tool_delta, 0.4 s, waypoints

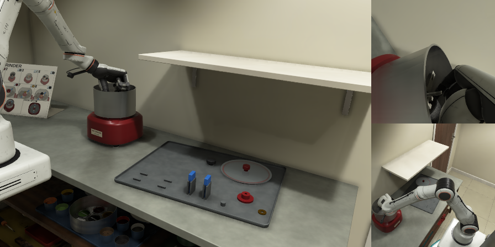R -268 373 1345, 48 86 -20, 53 -11 84, 42, tips 21 23 177, 21 109 178, 9 64 89, -14 61 80, -31 59 73. Base. Camera 1355, 2 32 95, 100 -5 0

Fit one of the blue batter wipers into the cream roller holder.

R485502476500500500498t500501500i500500500m500498515r500497508l501497508 B500500500
